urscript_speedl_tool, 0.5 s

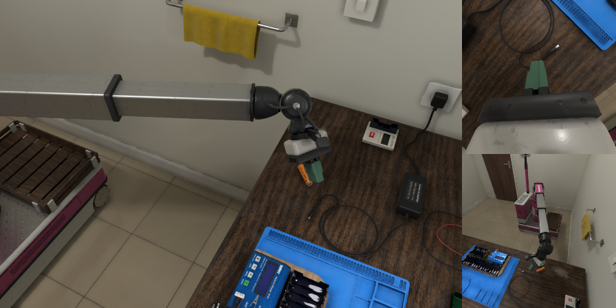R 205 723 593, 29 77 -57, -89 0 -45, 0. Camera 1568, 0 73 68, 100 0 0

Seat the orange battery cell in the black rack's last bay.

speedl(in_tool([-0.031, -0.015, -0.024, -0.09, -0.01, 0.11]), a=5)
rq_move(108)
